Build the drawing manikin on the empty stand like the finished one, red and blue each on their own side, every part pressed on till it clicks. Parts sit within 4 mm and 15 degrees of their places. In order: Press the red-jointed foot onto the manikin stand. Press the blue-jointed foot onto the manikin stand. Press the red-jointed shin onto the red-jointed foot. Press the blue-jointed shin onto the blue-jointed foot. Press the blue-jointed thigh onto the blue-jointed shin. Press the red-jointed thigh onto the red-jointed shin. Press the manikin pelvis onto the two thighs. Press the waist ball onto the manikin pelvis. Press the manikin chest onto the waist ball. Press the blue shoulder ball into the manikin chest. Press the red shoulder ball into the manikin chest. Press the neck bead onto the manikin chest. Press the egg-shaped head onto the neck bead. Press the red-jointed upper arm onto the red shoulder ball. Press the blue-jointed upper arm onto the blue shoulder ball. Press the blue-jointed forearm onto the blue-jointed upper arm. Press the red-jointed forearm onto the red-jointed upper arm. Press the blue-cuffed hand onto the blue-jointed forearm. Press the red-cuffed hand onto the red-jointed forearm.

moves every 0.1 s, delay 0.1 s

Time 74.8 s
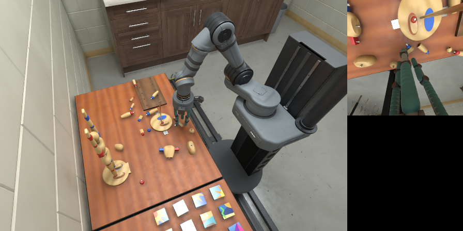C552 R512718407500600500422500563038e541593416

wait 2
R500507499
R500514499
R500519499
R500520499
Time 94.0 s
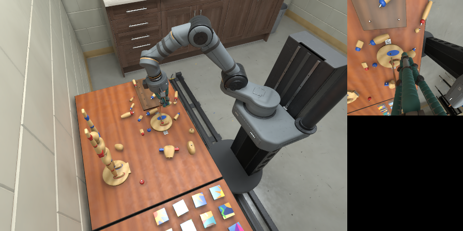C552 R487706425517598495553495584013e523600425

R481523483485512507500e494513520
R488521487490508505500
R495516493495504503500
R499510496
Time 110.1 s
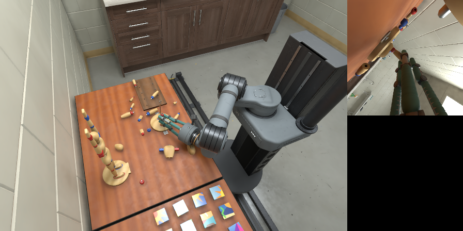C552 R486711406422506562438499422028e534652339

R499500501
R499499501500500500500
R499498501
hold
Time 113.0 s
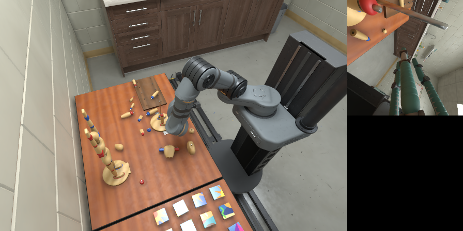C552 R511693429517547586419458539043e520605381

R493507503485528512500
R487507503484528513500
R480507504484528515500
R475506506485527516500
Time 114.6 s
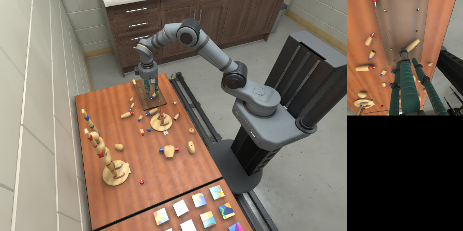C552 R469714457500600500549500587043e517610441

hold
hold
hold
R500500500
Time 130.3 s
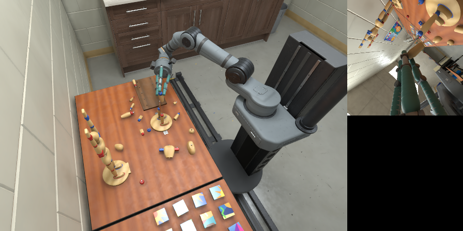C552 R484682427490504401506600504025e523637474

R497501484497502504500
R499502490
R499502496
hold
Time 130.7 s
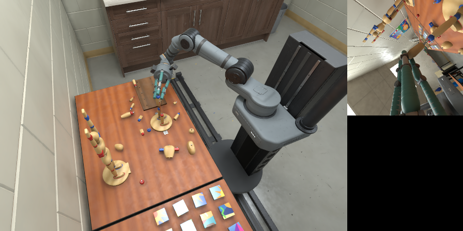C552 R482683421487499401500600499025e521637472

R500500500
hold
hold
R501503500500500499500
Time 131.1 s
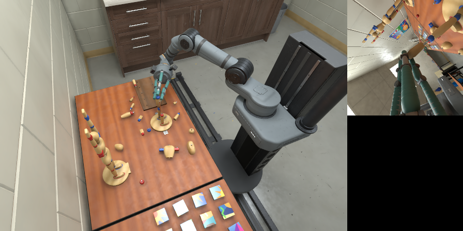C552 R482683421487500401500600500025e521637471

R501506499
R500506499501500499500
R500504500
R500503500
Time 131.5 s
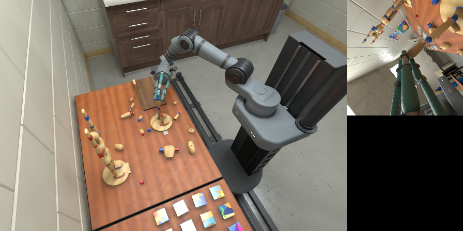C552 R482685420487501401501600500025e521638472

R500503500
R500503500
hold
hold
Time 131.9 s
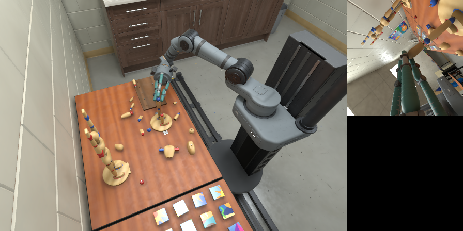C552 R482686420487501401501600501025e521639472

hold
R500502500
R500504500
R500504500
R500504500
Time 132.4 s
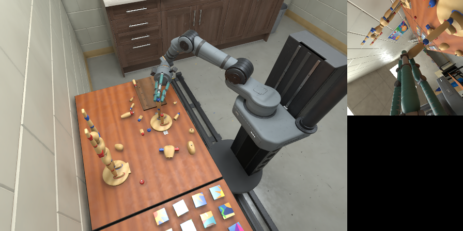C552 R482687420487501401501600501025e521640472

R500505500501500500500
R500506500
R500508500503500499500
R500510500
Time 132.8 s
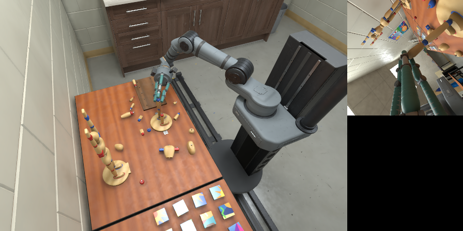C552 R482687420486500401501600500025e520640472

R501510500503499500500
hold
hold
R501506500502499500500
R501503500
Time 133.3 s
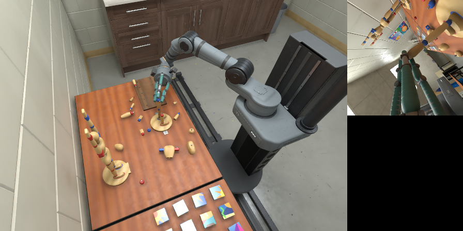C552 R482688421486500401502600500025e520641472

R501500500501500500500
R501499500500500500500
R500498500
hold
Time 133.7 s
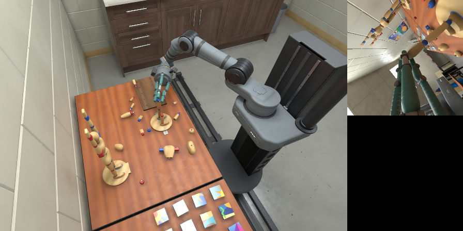C552 R482687420486501401501600501025e521640472

hold
hold
R500498500499500500524
hold
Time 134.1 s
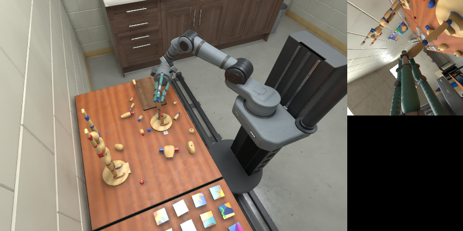C552 R482687420486501401502600500026e521640472

R501500500
hold
hold
hold
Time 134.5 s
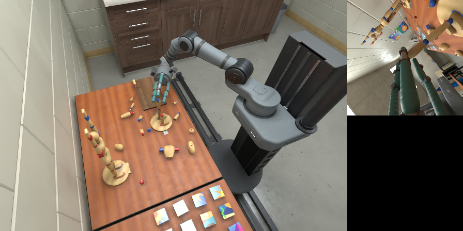C552 R482687420487500401502600500049e521640472

R501501501
R501501504
R501499510
R502497516
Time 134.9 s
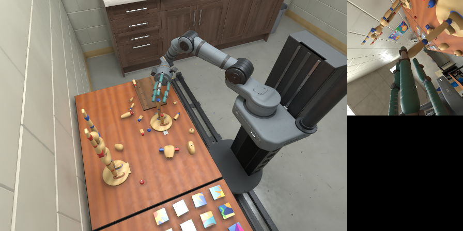C552 R483687422487500401501600500049e521641473

R503494512502499500500
R504491500505496500500
R504489479509492499500
R503488458513489498500
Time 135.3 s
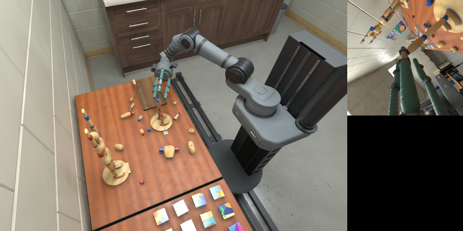C552 R484683422492508401502600508049e522635471

R501490446517487498500
R499493443521485499500
R495498448525484500500
R490503456528484502500e490473443
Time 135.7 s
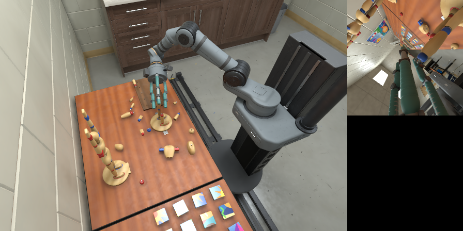C552 R483681399513538408499593538049e516616449

R484509469529485503500e490485449
R477515484530487505500
R469520500530489508500
R463524513529491511500
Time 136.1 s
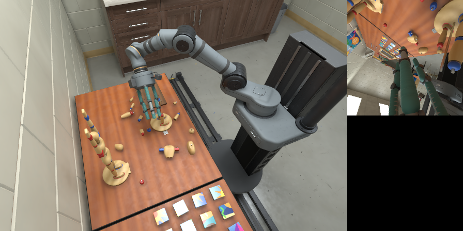C552 R473686392526574438482567572049e510613428

R459527526527493513500
R456528536525495514500
R456528542522496514500
R457527545519497514500
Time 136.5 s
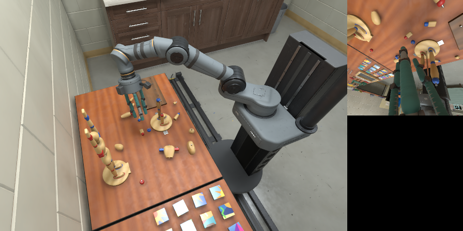C552 R455698405514595472465531589049e503620420

R459527546516498514500
R462527546513499514500
R468527541510499512500
R476527532507499508500
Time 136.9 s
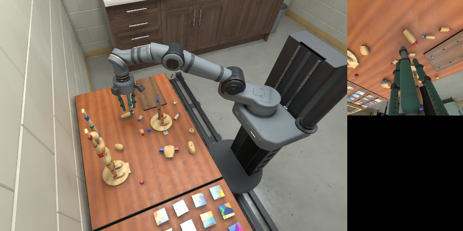C552 R440708423497600492459506591049e500627422

R485524521505499505500
R493518510502500503500
R499511504
R501506502
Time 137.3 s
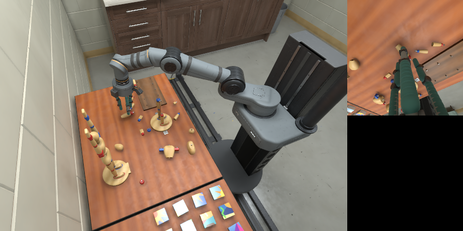C552 R435716428492600496459500591049e499631423

R500503501
hold
hold
hold
R500507501501501499510
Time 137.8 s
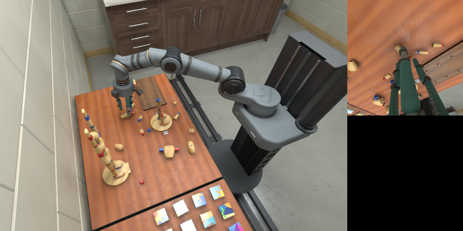C552 R435717428492600496459500591049e499631423

R499515501
R498522500501501499500
R497523500500501499500
R498517500
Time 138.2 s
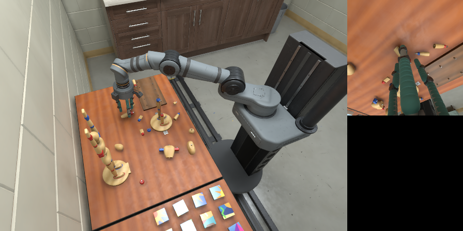C552 R435723429493600497460500592059e496638422

R499510500
R499504500
hold
hold
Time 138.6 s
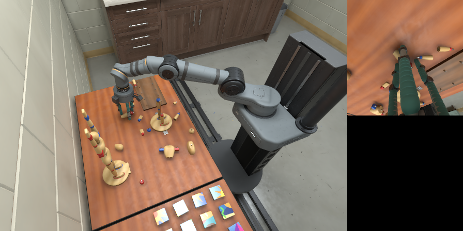C552 R435727429494600497460500592059e496640422

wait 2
R500500500500500500460
R500500500500500500460
R500500500500500500460
R500500500500500501460
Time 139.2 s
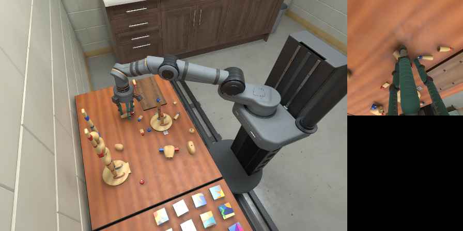C552 R435727429494600497460500592051e496640422

R500501500500500501460
R500500500500500500462
hold
hold
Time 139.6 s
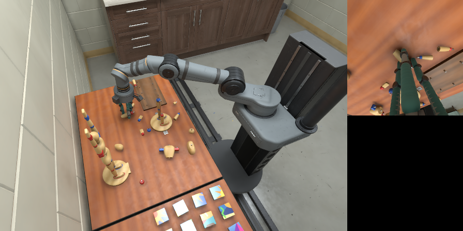C552 R435727429493600497460500592035e496640422

hold
hold
R499499500
R499496500
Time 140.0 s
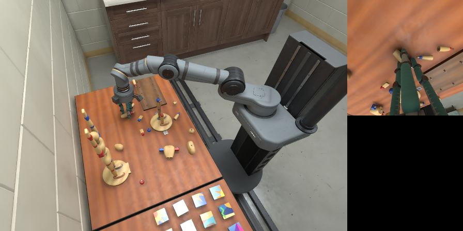C552 R434727429493600497461500592035e496640422

R500489500
R502481499
R508475494502498497500
R517473487504495493500
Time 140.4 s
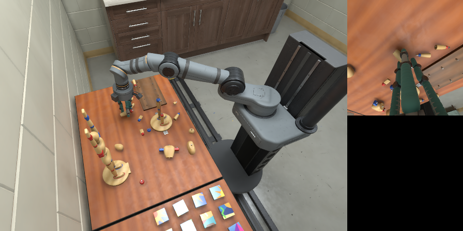C552 R436720428494600498460500591035e497635421

R528474477507492488500
R541477468511489483500
R550479464514486480500e503487455
R554479465517484479500
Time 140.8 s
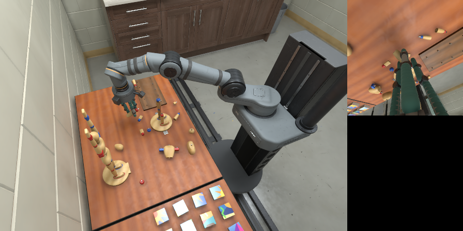C552 R451710416514598512445497584035e498627407

R555478470519483479500
R554475473521482479500
R550473477523481480500
R545472480524480482500
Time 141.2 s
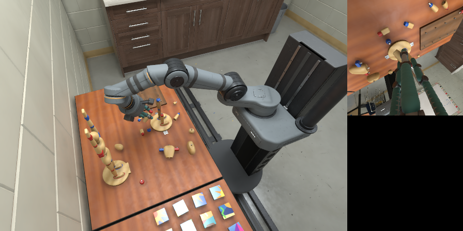C552 R472699404533583546424494565035e503621385

R538474483525479484500
R530475485526478486500
R522478488527477488500
R514482493527476490500
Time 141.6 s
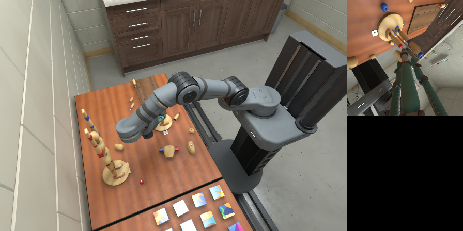C552 R485688398526553581406493534035e510619364

R506488500525476493500
R499495507523476495500
R496502514519479497500
R494508518514485498500
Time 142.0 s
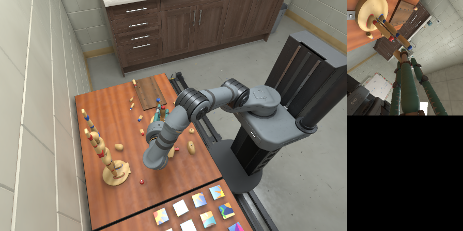C552 R486685400497521598400496498035e516624351

R495510518508491499500
R497508515
R499504509
R500502504
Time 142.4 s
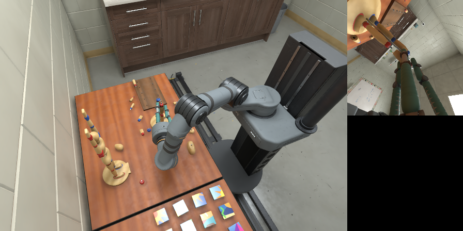C552 R484689407489514598401497489035e515627352

hold
hold
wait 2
R500504502499500499500e501502505
R500507504498500498500
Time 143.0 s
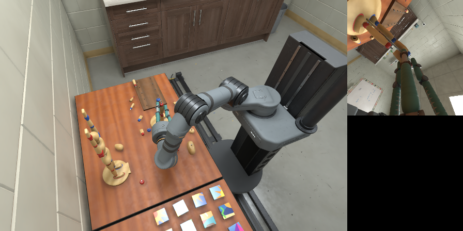C552 R484689407489514598401497489035e515628353

R500507504
R500504501
R500503499
R499504499
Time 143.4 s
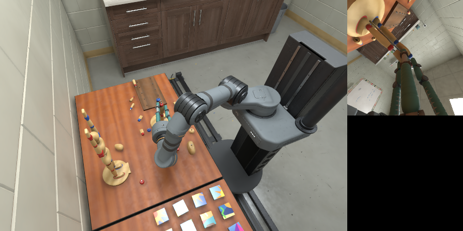C552 R485691408489515598401499490035e514629354

hold
R499505499
hold
hold
R499501500
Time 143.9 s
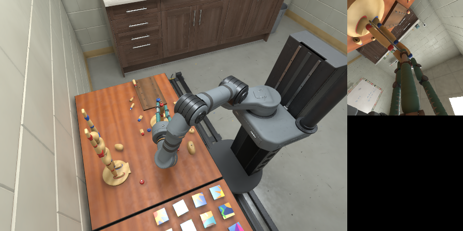C552 R485691408490515598401498490035e514629354

R499498500
R499495499
R500493499
R501495500
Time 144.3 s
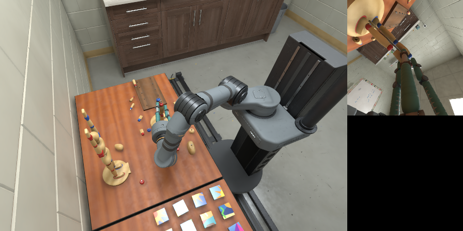C552 R484690408490516598401499490035e515627354

R500497500
hold
hold
hold
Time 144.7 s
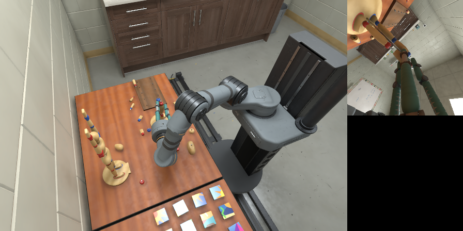C552 R484689408490516598401499490035e515626355

R500503499501500501500
R501506498502500501500
R500506499502500500500
R500504500
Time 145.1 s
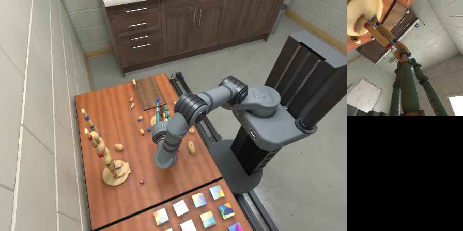C552 R484691407489514599401498490035e514629353

R500503501
R500503500
hold
R500502500
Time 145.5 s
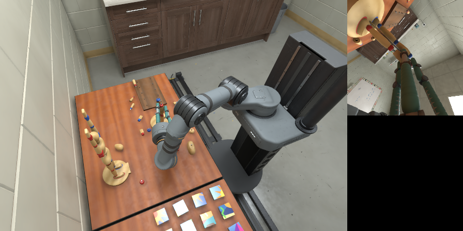C552 R484692407489514599401498490035e514630353

hold
hold
hold
R500502501
R500504501
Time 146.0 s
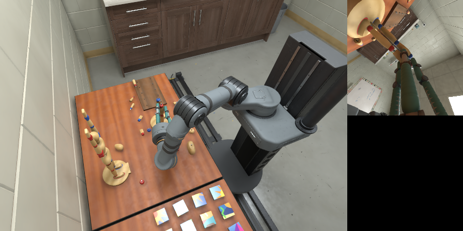C552 R484692407489514598401498490035e514630353

R500504500
R500504500
R500504501
R500506501499500499500
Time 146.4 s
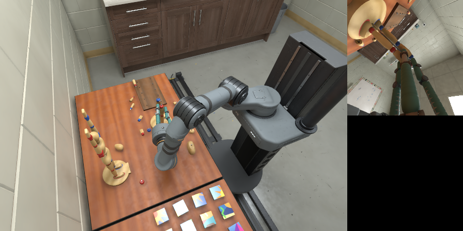C552 R484693407489513599401498490035e513632352

R500508501498500499500
R500508501498500499500
R500509501
R499509501498500498500
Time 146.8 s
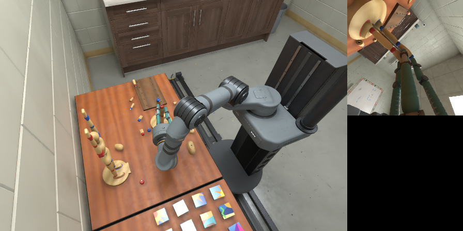C552 R485694407489514598401498489035e513632352

hold
hold
R500508500
R500509500
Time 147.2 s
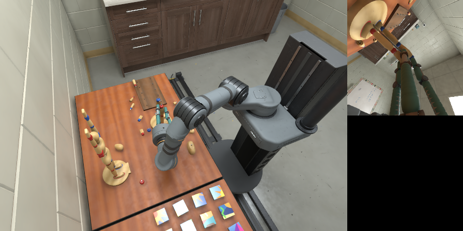C552 R484694407489514598401498489034e513632352

hold
hold
hold
R499505501499500499500
R499503501
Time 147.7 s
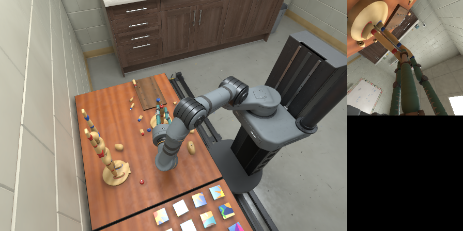C552 R484695407489514598401498489034e513633352

R500503501499500500500
hold
R500503500
hold
hold
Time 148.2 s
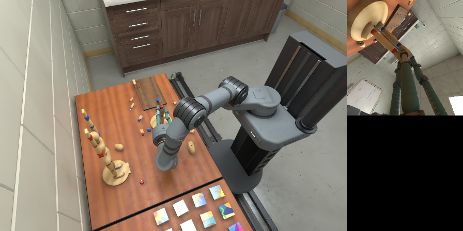C552 R484695407489514598401498489034e513632352

R500502500
R500500500500500500500
hold
R500499501
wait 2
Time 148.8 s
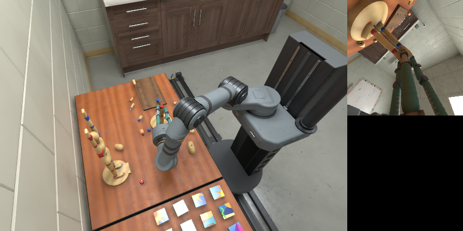C552 R484695407489514598401498489034e513632352

R500499500
hold
hold
R500499500501500500537
hold
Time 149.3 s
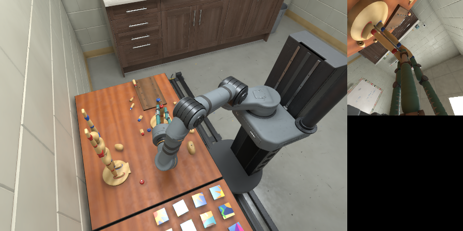C552 R484694407489514598401499489036e513632352

hold
R500500500
hold
hold
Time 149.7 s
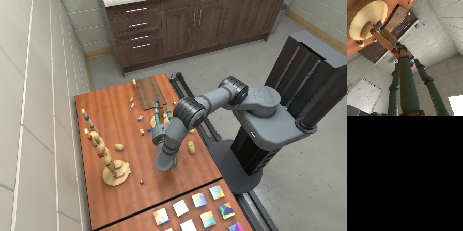C552 R484694407489513599401499489067e513632352

hold
hold
R500500498
R501500496
R502498490
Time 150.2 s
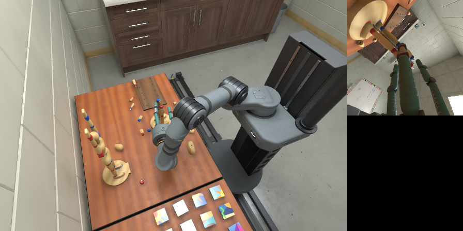C552 R484694407489513599401498489071e513632352

R503496482499500500500
R506496475496500497500
R512499472491501493500
R520506473485501488500
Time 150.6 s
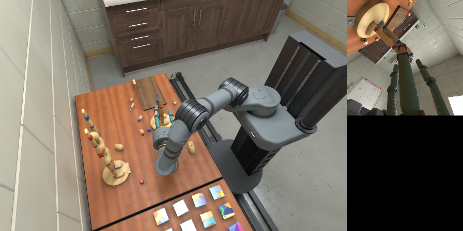C552 R486693398490518598401501490071e517628347

R527515477478501484500
R532521483473501483500
R534525490469501485500
R535526493467501488500e518462546
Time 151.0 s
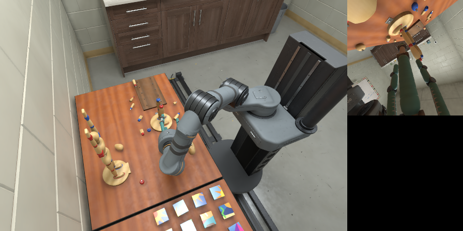C552 R498700389498550586403519487071e525613354

R536524491466502490500
R534519486465503494500
R531514480464504497500
R527507476465504500500
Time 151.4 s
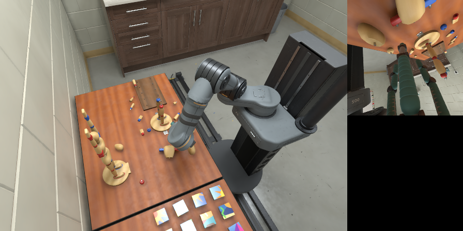C552 R513709384506585552405520478071e535598376

R521501475466505503500
R515500477471505505500
R509503483478504504500
R504507489486503503500
